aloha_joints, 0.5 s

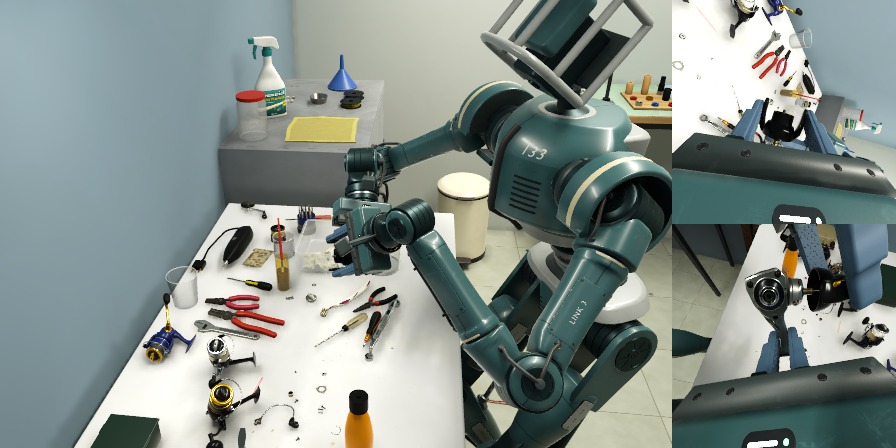R joints 51 36 -51 120 -107 69 -27, 420 -4 958, 20 70 -68, 96 -1 27, 13. L joints 44 25 -32 119 -122 82 69, 479 32 1005, 43 -65 -62, -1 -70 72, 56. Torso joints 354. Base. Camera 691 967 1609, -19 -85 -49, -97 23 -2
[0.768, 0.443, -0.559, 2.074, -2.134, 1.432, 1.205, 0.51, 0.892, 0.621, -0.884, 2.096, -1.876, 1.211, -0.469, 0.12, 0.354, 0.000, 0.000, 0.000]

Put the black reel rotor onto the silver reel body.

[0.767, 0.443, -0.559, 2.074, -2.134, 1.431, 1.205, 0.42, 0.895, 0.622, -0.885, 2.086, -1.889, 1.206, -0.480, 0.00, 0.354, 0.000, 0.000, 0.000]
